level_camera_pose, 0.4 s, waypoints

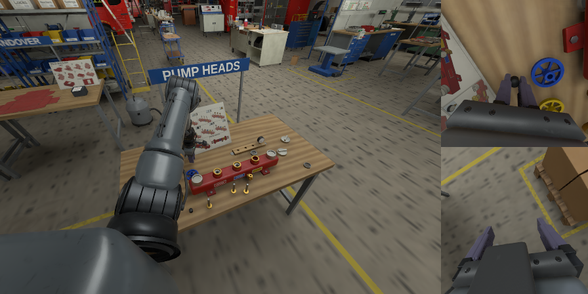R 204 757 -288, 47 88 4, 7 0 -100, 94. L -178 735 670, 0 100 0, -12 0 -99, 19. Base. Head 86 43. Camera 1610, 0 68 73, 100 0 0
R551689178547588504507500400094 L456684418500600500488500401019 B500500500 E500500

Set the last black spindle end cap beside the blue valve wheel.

L438688412500600500489500401000
